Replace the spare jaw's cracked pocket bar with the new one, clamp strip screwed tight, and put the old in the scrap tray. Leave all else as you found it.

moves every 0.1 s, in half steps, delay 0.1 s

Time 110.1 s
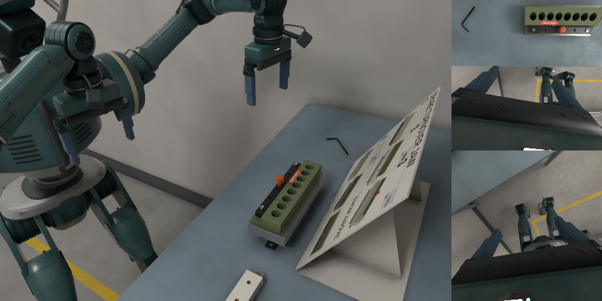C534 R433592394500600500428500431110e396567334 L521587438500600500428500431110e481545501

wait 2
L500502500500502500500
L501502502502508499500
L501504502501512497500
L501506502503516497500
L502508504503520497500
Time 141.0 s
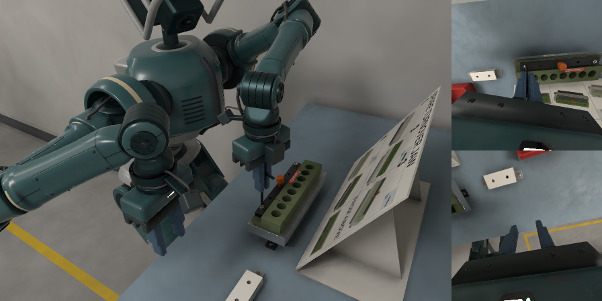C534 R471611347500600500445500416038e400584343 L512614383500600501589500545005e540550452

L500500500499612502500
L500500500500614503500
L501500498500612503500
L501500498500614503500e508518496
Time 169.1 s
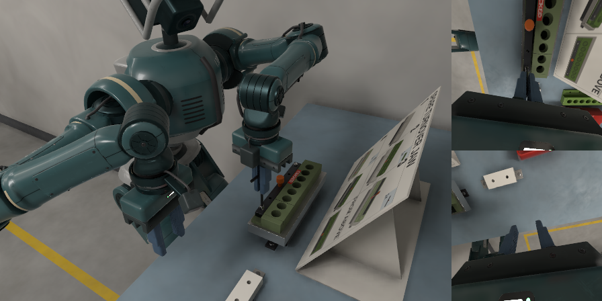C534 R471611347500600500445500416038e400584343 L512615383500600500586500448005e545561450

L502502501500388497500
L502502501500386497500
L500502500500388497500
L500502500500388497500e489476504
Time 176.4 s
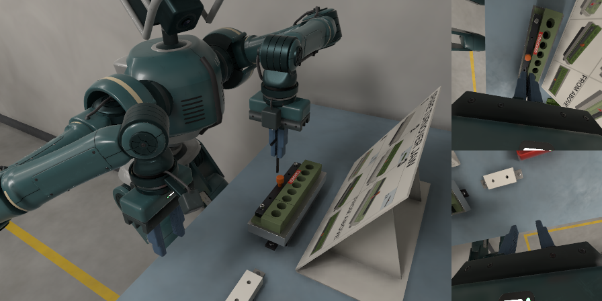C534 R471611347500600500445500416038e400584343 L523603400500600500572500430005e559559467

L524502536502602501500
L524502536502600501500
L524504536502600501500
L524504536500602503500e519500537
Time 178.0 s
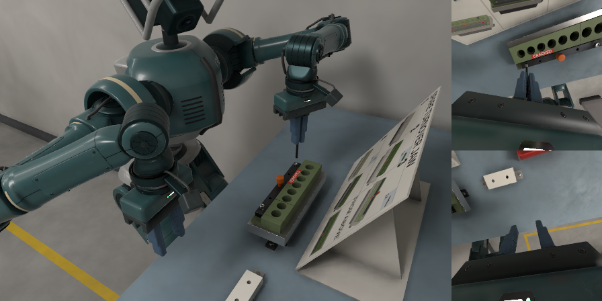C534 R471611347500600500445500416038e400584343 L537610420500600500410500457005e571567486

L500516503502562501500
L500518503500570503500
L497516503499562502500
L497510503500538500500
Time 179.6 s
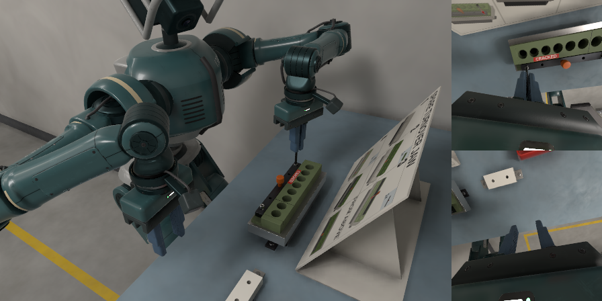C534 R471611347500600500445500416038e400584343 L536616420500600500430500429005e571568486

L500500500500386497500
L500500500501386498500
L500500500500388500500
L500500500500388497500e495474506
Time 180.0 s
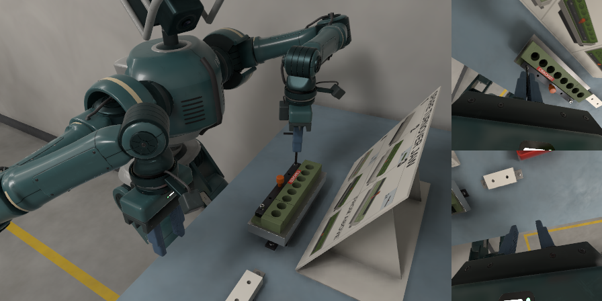C534 R471611347500600500445500416038e400584343 L537616420500600500508500400005e571565487

L500500500500388497500
L500500500500388497500
L500500500500388497500
L500500500500388497500
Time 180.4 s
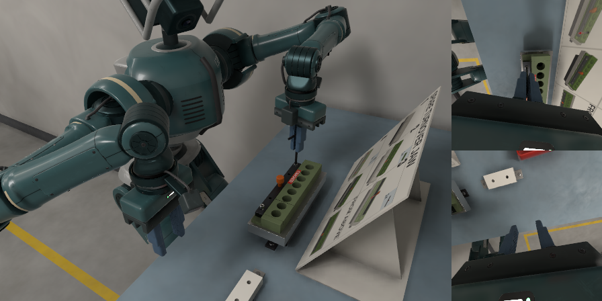C534 R471611347500600500445500416038e400584343 L537616420500600500580500440005e569560488

L500500500500388497500e490472502
L500500500500388497500
L500500500500386497500
L500500500500386497500
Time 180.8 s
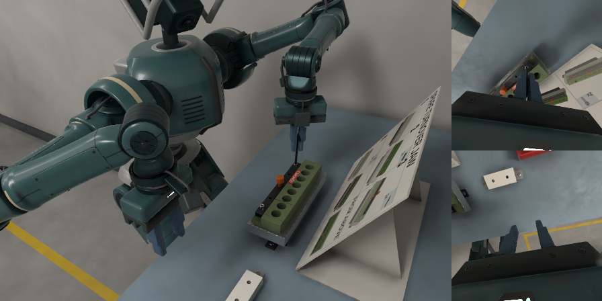C534 R471611347500600500445500416038e400584343 L536616420500600500598500520005e567554488

L500500500500388497500e485468503
L500498500501396498500
L500492500500434500500
L500486500500484500500
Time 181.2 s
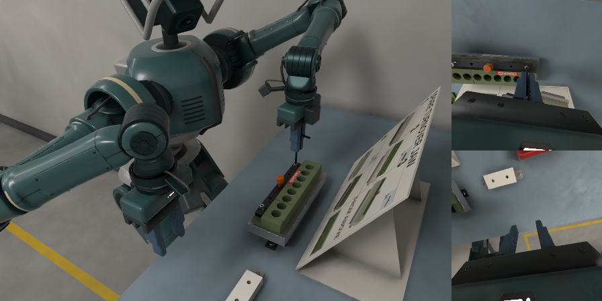C534 R471611347500600500445500416038e400584343 L536615420500600500556500583005e565549489

L500488500500544500500
L500496500500588500500
L500500500500608503500
L500500500500614503500
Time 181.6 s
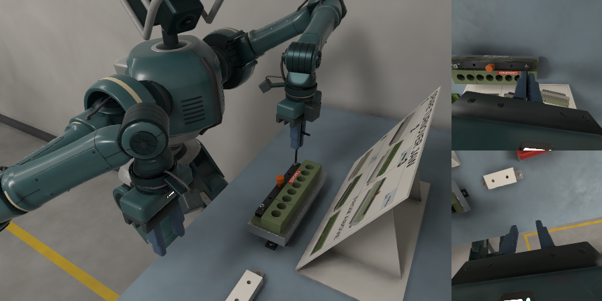C534 R471611347500600500445500416038e400584343 L536614420500600500584500555005e566553489

L501500498499614502500e510522498
L500500500499614502500
L500500500500612503500
L500500500500614503500
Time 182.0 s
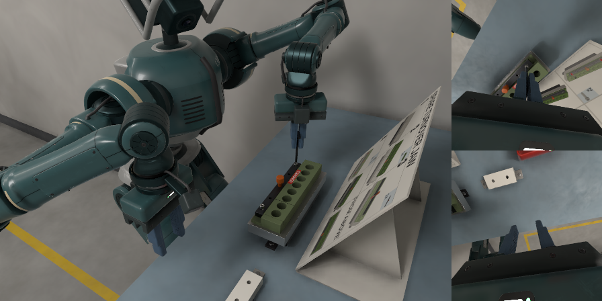C534 R471611347500600500445500416038e400584343 L536613420500600500596500473005e569558488

L500500500500614503500
L500500500499612502500e505520497
L500500500499612502500
L500500500502614501500
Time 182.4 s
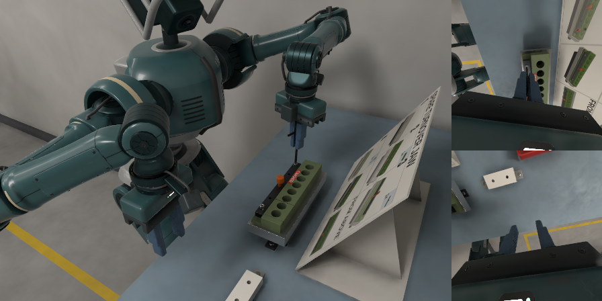C534 R471611347500600500445500416038e400584343 L536613420500600500534500406005e570563488

L500500500502612501500
L500502500500612503500e503514497
L500500500500614503500
L500500500499612502500
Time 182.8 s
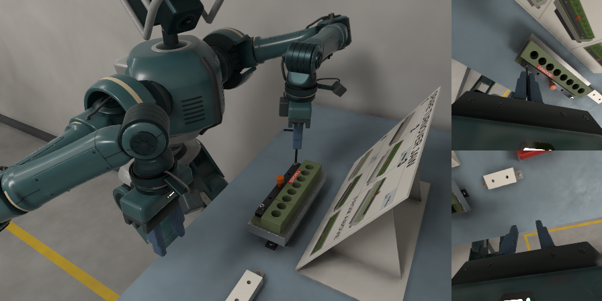C534 R471611347500600500445500416038e400584343 L537614420500600500451500413005e571567487

L498500499499612502500
L500500500502612501500
L500500500502612501500
L500500500499606502500e501510498
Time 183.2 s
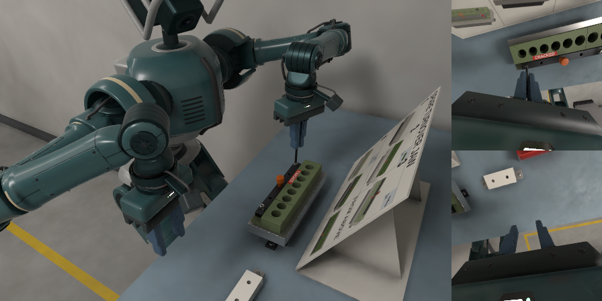C534 R471611347500600500445500416038e400584343 L537614420500600500405500468005e572572485

L500500500499566502500
L500500500500524500500
hold
hold
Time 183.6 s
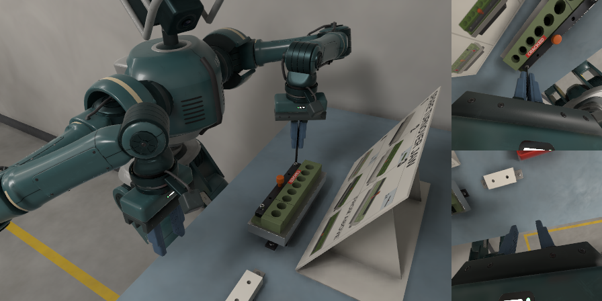C534 R471611347500600500445500416038e400584343 L537614420500600500400500508005e572572485

L499508502
L499514502500492500500
L500512500500452500500
L500504500500410500500
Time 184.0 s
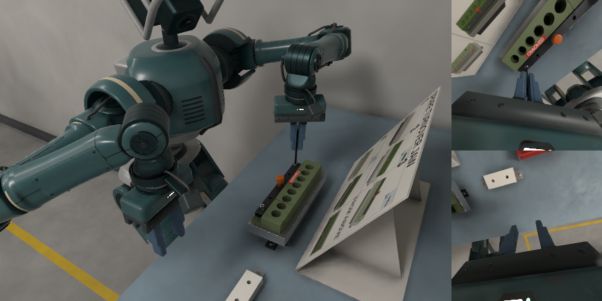C534 R471611347500600500445500416038e400584343 L536615420500600500400500501005e572573486

L500500500501392498500
L499500502501388498500
L499500502500386497500e498478506
L499500502500386497500
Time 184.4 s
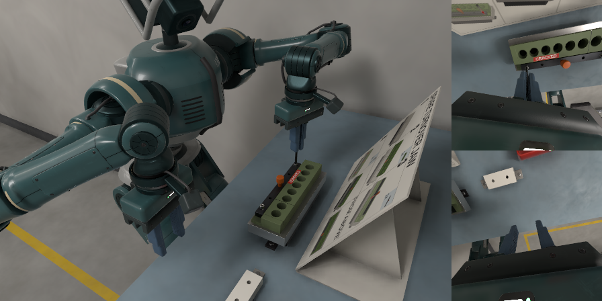C534 R471611347500600500445500416038e400584343 L536615420500600500430500428005e571569486

L499500502500388500500
L500500500500388500500
L499500502500388500500
L499500502501388498500e495476503
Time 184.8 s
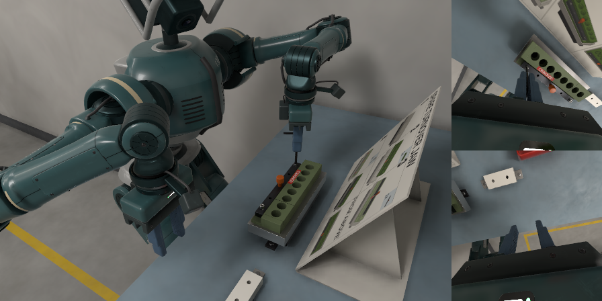C534 R471611347500600500445500416038e400584343 L536615420500600500518500402005e571566487

L499500502501386498500
L500500500501386498500
L500500500501388498500
L500500500500386497500e492474504
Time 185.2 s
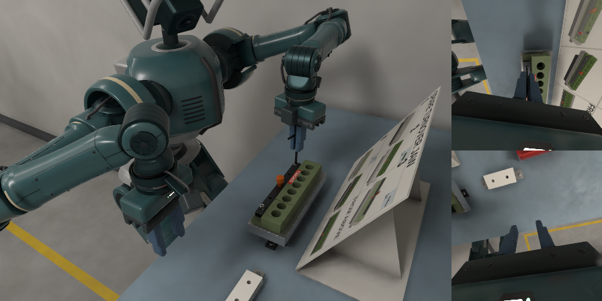C534 R471611347500600500445500416038e400584343 L536615420500600500580500440005e570561488

L499500502500388497500
L499500502500388497500
L500500500501388498500
L500500500501388498500e489472501
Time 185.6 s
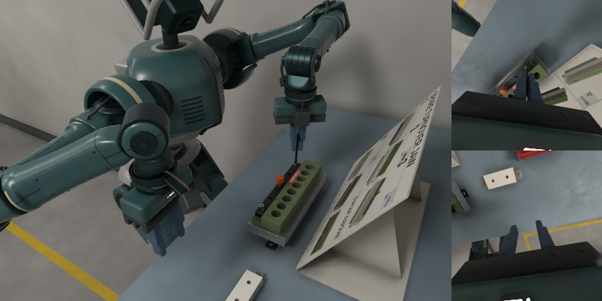C534 R471611347500600500445500416038e400584343 L536615420500600500598500520005e568556488

L500500500501388498500
L499498502500394497500
L499492502500434497500
L500486500500486500500
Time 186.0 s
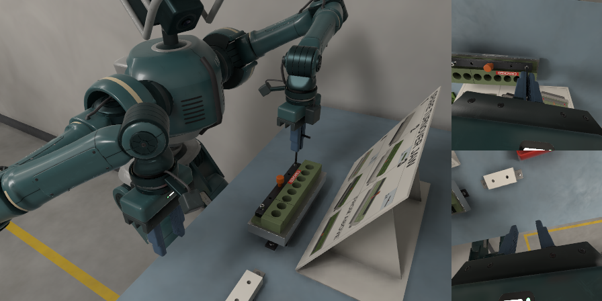C534 R471611347500600500445500416038e400584343 L536615420500600500553500585005e566551489

L500488500502544501500
L500496500500588503500
L500500500500608503500
L502500501499612502500e508522496
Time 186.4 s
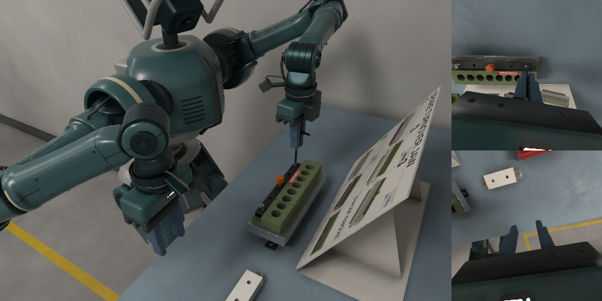C534 R471611347500600500445500416038e400584343 L536613420500600500584500554005e567555489

L500500500499612502500
L500500500499614502500
L501500498500614503500
L501500498502612501500
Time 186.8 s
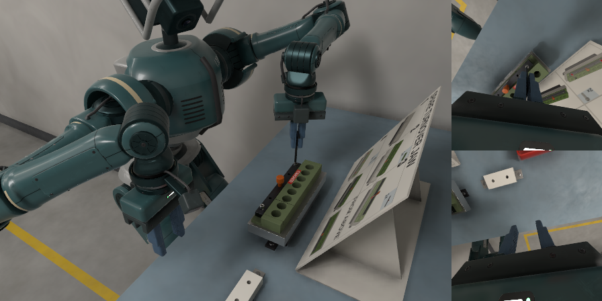C534 R471611347500600500445500416038e400584343 L536613420500600500593500463005e569560488

L500500500502612501500e504516495
L500500500499614502500
L500500500500614503500
L500500500500614503500
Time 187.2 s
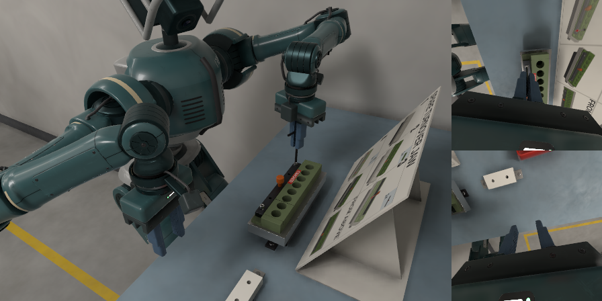C534 R471611347500600500445500416038e400584343 L536613420500600500534500406005e570565487

L500500500500612503500
L499500502499612502500e503514497
L500500500499612502500
L500500500502612501500
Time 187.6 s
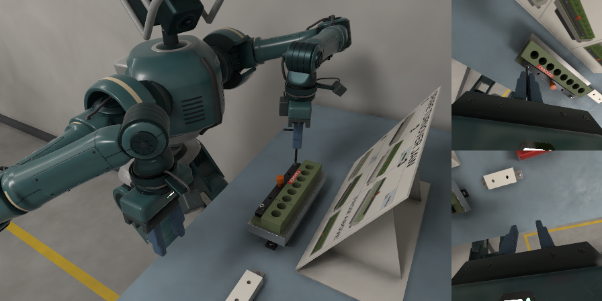C534 R471611347500600500445500416038e400584343 L536613420500600500462500408005e571569487

L500502500502614501500
L498500499499614502500
L500500500500612503500e501514496
L500500500502606501500
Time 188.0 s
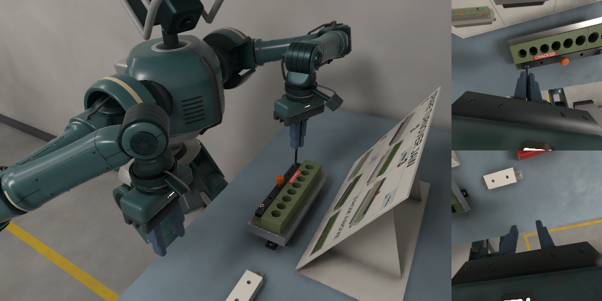C534 R471611347500600500445500416038e400584343 L536613420500600500405500468005e572573485

L500500500500566500500
L500500500500524500500
L500500500
L500500500500500500500
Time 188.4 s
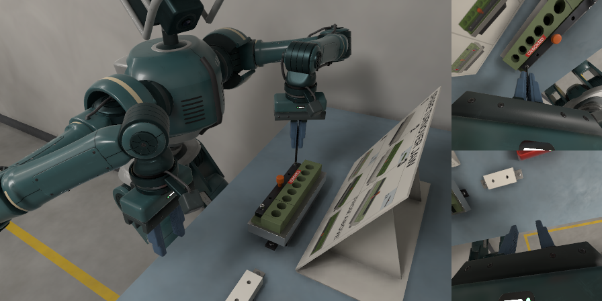C534 R471611347500600500445500416038e400584343 L536613420500600500400500508005e572574485

L500502500
L500508500
L498514499500492500500
L500510500500452500500
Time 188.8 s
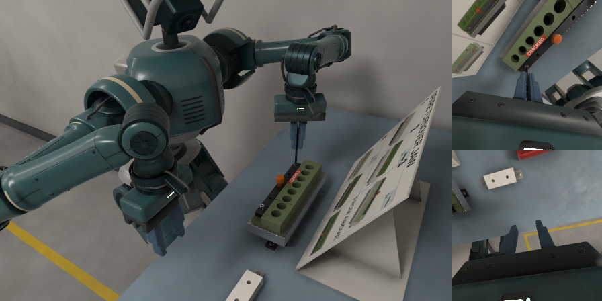C534 R471611347500600500445500416038e400584343 L536615420500600500400500501005e572575485

L500504500500412500500
L500500500500392497500e497480503
L500500500500388497500
L500500500498386499500
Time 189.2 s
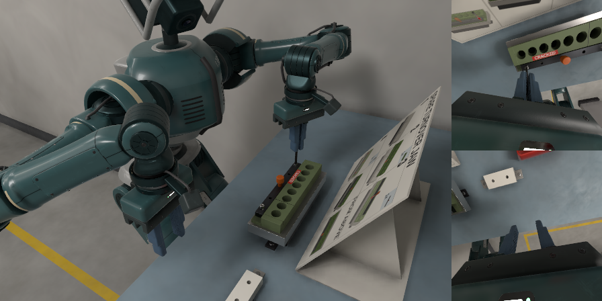C534 R471611347500600500445500416038e400584343 L536615420500600500430500428005e572571486

L500500500500388500500
L500500500500388500500
L499500502501388498500e496478505
L499500502500388497500
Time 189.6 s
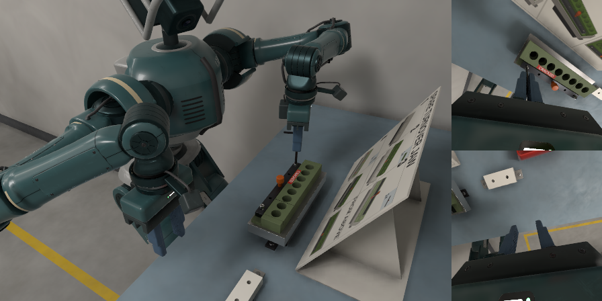C534 R471611347500600500445500416038e400584343 L537615420500600500497500400005e571568487

L499500502500386497500
L500500500500386500500
L500500500500388500500
L498500499501386498500e493474502
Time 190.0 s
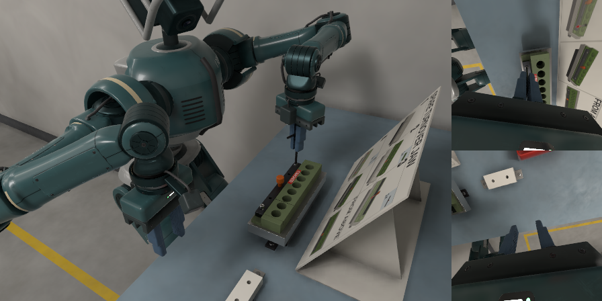C534 R471611347500600500445500416038e400584343 L537615420500600500573500432005e570564487

L498500499500388497500
L500500500500388497500
L500500500498386499500
L500500500498386499500
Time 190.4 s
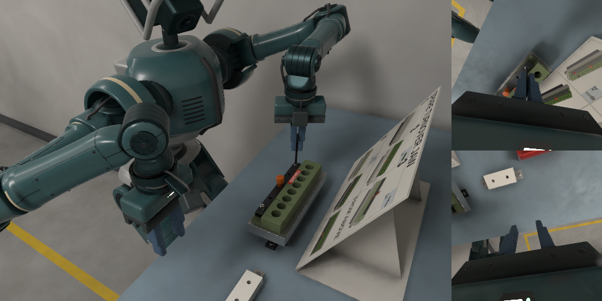C534 R471611347500600500445500416038e400584343 L536615420500600500600500509005e569559488

L500500500500388497500e490472502
L500500500501388498500
L500498500501394498500
L500492500501436498500
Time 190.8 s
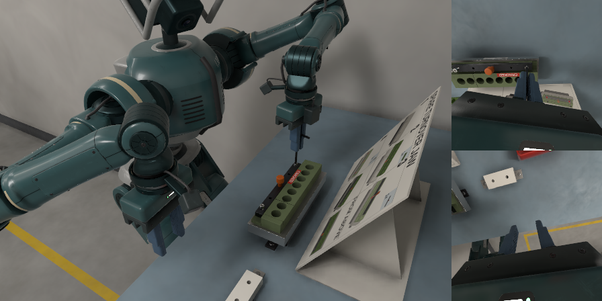C534 R471611347500600500445500416038e400584343 L536615420500600500560500580005e567554489

L500486500500486500500
L500488500500542500500
L500496500500588500500
L500500500500610503500e508522496
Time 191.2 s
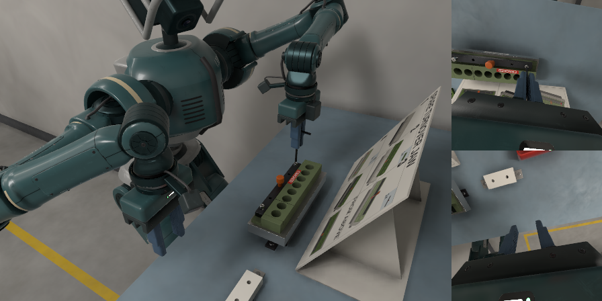C534 R471611347500600500445500416038e400584343 L536613420500600500577500563005e567555488

L500500500500614503500
L500500500499614502500
L500500500499612502500
L500500500500612503500
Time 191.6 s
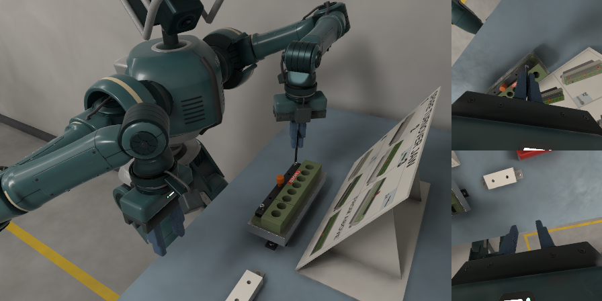C534 R471611347500600500445500416038e400584343 L536613420500600500599500484005e569560488

L500500500502612501500e505518497
L500500500499612502500
L500500500500612503500
L500500500500614503500
